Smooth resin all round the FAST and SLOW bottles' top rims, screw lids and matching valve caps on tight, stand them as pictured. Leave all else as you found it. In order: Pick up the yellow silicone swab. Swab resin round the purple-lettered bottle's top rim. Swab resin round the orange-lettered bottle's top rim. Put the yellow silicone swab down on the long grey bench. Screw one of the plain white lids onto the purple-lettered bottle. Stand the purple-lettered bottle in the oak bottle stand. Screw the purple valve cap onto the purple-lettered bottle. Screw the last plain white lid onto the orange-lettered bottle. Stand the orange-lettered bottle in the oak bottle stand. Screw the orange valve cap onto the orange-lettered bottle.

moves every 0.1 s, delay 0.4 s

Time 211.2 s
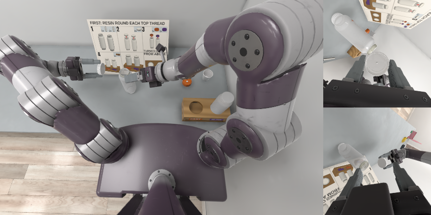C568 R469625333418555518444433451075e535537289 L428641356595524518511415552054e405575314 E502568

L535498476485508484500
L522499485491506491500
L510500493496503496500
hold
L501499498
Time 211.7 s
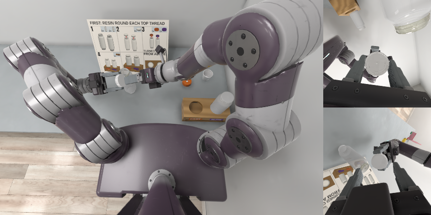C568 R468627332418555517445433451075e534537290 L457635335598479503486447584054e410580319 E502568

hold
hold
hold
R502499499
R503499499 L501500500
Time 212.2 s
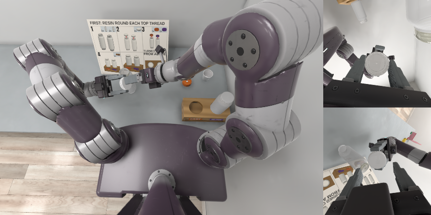C568 R468627332418555517445433451075e534537290 L460636333596474501486453587054e412584321 E502568

hold
hold
hold
R498502499
R493506499500500501493
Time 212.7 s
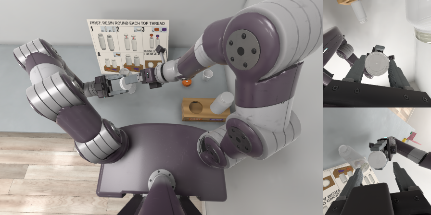C568 R469627332418555517445433451075e534537290 L460636333596474501487453587054e412584321 E502568

R486511499
R481514500
R481513502
R484511502
R490506501
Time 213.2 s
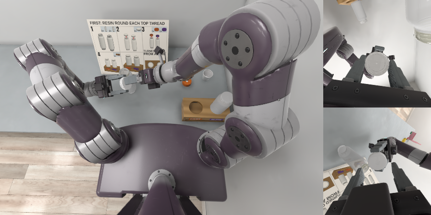C568 R467628333418555517445432451068e533538291 L460636333596474501486453587054e412584321 E502568

R496503499 L502499498
R499500499
hold
hold
R501499499500500500460
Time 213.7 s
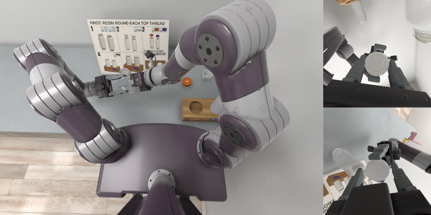C568 R458634334418554517445432451068e526543296 L460636333596474501486453587054e412584321 E502568

R501499499500500500460
R501499499500500500460
R501499499500500500490
R501499499500500500490
R501499499500500500490
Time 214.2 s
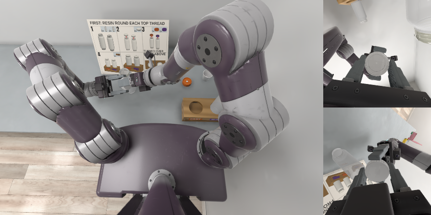C568 R457635334418554517445432451055e525543296 L460636333596474501487453587054e412584321 E502568

hold
hold
hold
hold
L501499499500500500522
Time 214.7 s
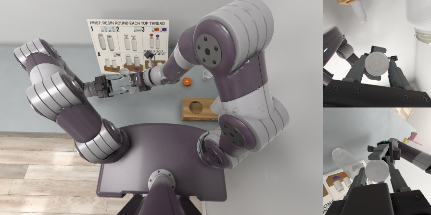C568 R457635334418555517445432451055e525543296 L460636333596474501486453587054e412584321 E502568

hold
hold
hold
hold
hold
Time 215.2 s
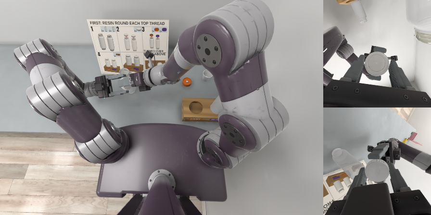C568 R457635334418555517445432451055e525543296 L460636333596473501486453587074e412584321 E502568

L498501499
L492504500
L484507501504500501503
L477510503510498503500
L475509506522496506504
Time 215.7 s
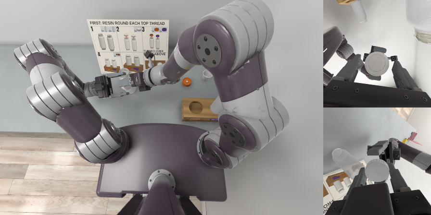C568 R457635334418555517445432451055e525543296 L460636333596473501486453587076e412584321 E502568

L480505509536494509500
L484500512546493512503
L483497513552494513500
L481496514554496513504
L480495515555499513500
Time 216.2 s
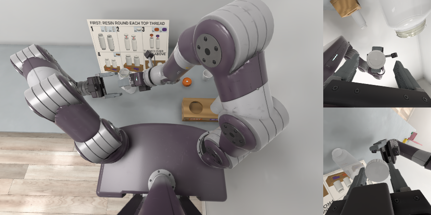C568 R457635334418555517445432451055e526543296 L451640335597477500486439578083e407587320 E502568

L482496516555502513503
L485499516555505512500
L491502517554508512500
L497507517553510512500
L506512517553512512500
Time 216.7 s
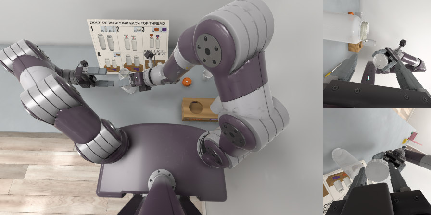C568 R457635334418555517445432451055e525543296 L440639343600504498503401487093e407580316 E502568

L516519517552514512500
L521520515544514510500
L521518511533512508500
L515512506521508505500
L507505502
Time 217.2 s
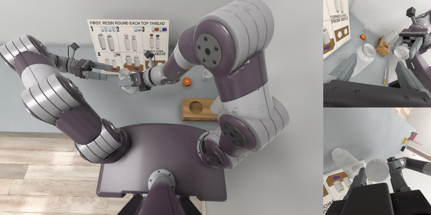C568 R457635334418555517445432451055e526543296 L438643353596528496509458410093e411577317 E502568

L502501499502500501500
L501499499
hold
L502502499500500498500
L504507499500500495500
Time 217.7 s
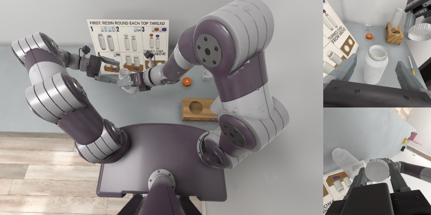C568 R457635334418555517445432451055e525543296 L445650357592539496496500400093e417577320 E502568

L509516499499500490500
L514523498499499485500
L521525498499499486500
L529521498500499491500
L533515497500500496500
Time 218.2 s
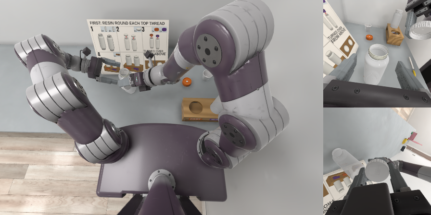C568 R457635334418555517445432451055e525543296 L446653357594535497496501400093e416580321 E502568

L530509497500500498500
L522505498
L512502499
hold
L501499499
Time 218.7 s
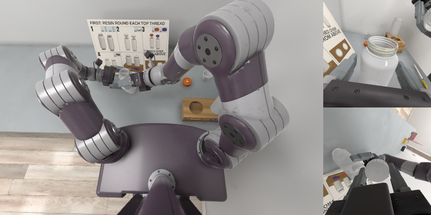C568 R458635334418555517445432451055e526543296 L457663356598518497497500400093e418595326 E502568

L501499499500500501460
L501499499500500501460
L501499499500500500460
L501499499500500500490
L501499499500500500490
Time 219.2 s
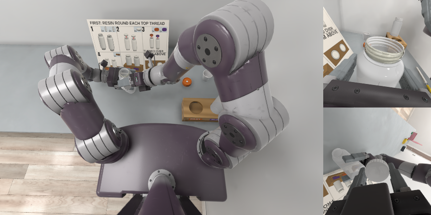C568 R457635334418555517445432451055e525543296 L463665356598517497497500400093e421595328 E502568

L501499499500500500490
L501499499500500500490
hold
hold
hold
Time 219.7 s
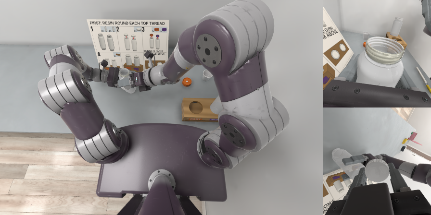C568 R457635334418555517445432451055e525543296 L463665356598517497497500400071e421595328 E502568

hold
R502499500507495498500 L501493499
R502498501516489496500 L501487499500500501500
R502497502527480492500 L500482499500503506500
R502496503537472488500 L499480500500507513500
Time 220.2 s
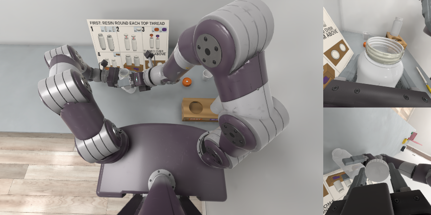C568 R457635334418555517445432451055e525543296 L463665356598517497497500400071e421595328 E502568

R502495504542467487500 L497484502500512522500
R502495505543465487500 L494491503501515528500
R503495506544464487500 L493495503501515528500
R503495505544463486500 L494496503500512523500
R502495504542463486500 L497497502500507513500
